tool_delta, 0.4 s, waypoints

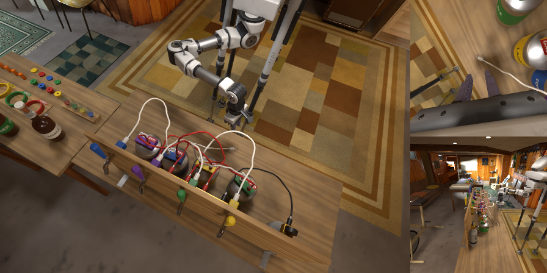R 191 832 503, 17 98 -8, -65 5 -76, 28. Base. Camera 1085, 5 88 47, 100 -5 0

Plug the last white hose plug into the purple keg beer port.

R489509573515510432500
